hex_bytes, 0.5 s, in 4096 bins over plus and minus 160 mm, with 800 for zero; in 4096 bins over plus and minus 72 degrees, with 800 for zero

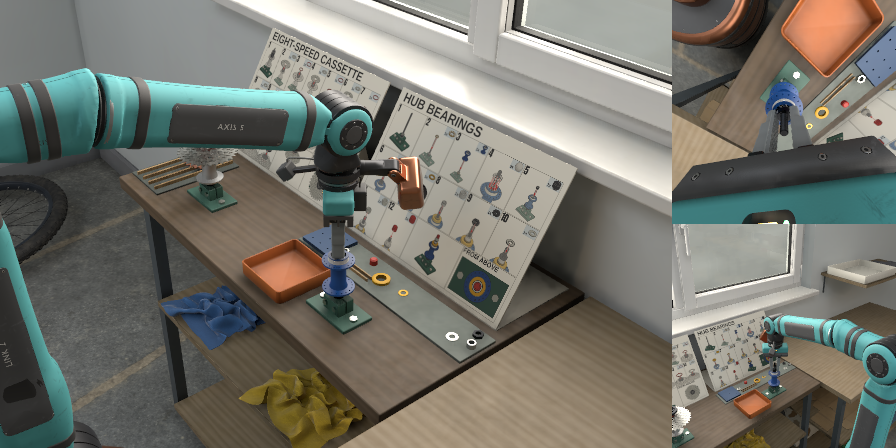R 2 733 1074, 0 100 0, -1 0 100, 18. Camera 873, 0 54 84, 100 0 0

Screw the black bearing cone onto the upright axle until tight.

8017FB802800806EA0FFD
